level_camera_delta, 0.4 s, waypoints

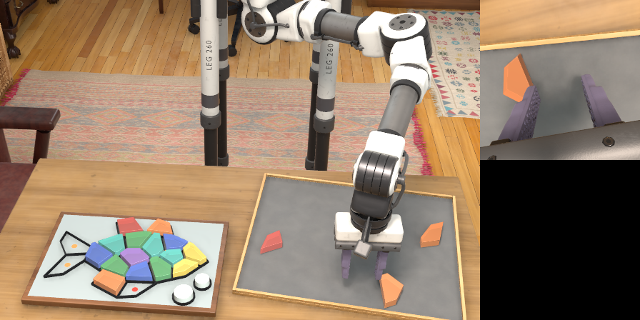R 221 885 852, 0 100 1, -100 0 6, 48. Base. Camera 946, 0 60 80, 100 0 0

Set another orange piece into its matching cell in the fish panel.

R561512499500496499500
